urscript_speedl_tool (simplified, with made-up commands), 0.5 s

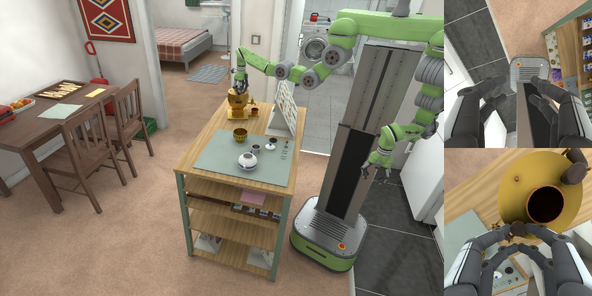R 115 713 1641, 0 100 0, 71 0 70, 20, tips 18 -17 146, 18 18 146, -18 6 143, -18 -6 143. L 716 858 934, 0 100 0, -78 0 62, 40, tips 18 28 146, 18 -28 146, -18 -28 146, -18 28 146. Base. Camera 1794, -1 58 81, 100 2 0

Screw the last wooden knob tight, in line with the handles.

right: speedl(in_tool([0.010, -0.025, 0.000, 0.01, 0.00, 1.40]), a=5)
right: rq_move(245)
right: set_thumb([0.000, 0.000, 0.000])
right: set_index([0.000, 0.000, 0.000])
right: set_middle([0.000, 0.000, 0.000])
right: set_ring([0.000, 0.000, 0.000])
left: speedl(in_tool([0.000, 0.000, 0.000, 0.00, 0.00, 0.00]), a=5)
left: rq_move(174)
left: set_thumb([0.000, 0.000, 0.000])
left: set_index([0.000, 0.000, 0.000])
left: set_middle([0.000, 0.000, 0.000])
left: set_ring([0.000, 0.000, 0.000])
set_base([0.000, 0.000, 0.000])
